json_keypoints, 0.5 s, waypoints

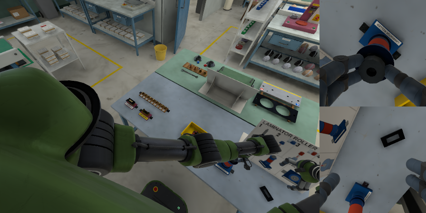R 549 -435 1081, 0 0 -100, -86 -51 0, 86, tips 0 -52 146, 12 51 147, -12 51 147. L 508 -206 1026, 6 -13 -99, -48 86 -14, 24, tips 0 22 145, 12 -20 147, -12 -20 146. Base. Camera 94 40 1826, 48 33 -81, 56 -83 0
{"right": {"points": [549.0, -434.9, 1201.0, 594.7, -407.6, 1081.1, 503.4, -461.5, 1080.9], "thumb": [0.0, -52.3, 145.6], "index": [11.5, 50.8, 146.7], "middle": [-11.5, 51.0, 146.8]}, "left": {"points": [501.3, -190.6, 1144.6, 497.7, -186.9, 1022.7, 519.2, -225.2, 1029.0], "thumb": [0.0, 21.6, 144.7], "index": [11.5, -20.0, 146.8], "middle": [-11.5, -19.7, 146.1]}, "base": [0.0, 0.0, 0.000]}

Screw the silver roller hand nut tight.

{"right": {"points": [548.8, -435.4, 1200.8, 594.7, -407.9, 1080.9, 503.1, -462.0, 1080.6], "thumb": [0.0, -51.4, 145.9], "index": [11.5, 50.7, 146.5], "middle": [-11.5, 51.6, 146.8]}, "left": {"points": [518.6, -200.4, 1146.0, 520.7, -198.1, 1025.2, 498.6, -217.7, 1028.0], "thumb": [0.0, -0.3, 135.7], "index": [11.5, -0.4, 139.7], "middle": [-11.5, -4.6, 140.1]}, "base": [0.0, -0.2, 0.000]}
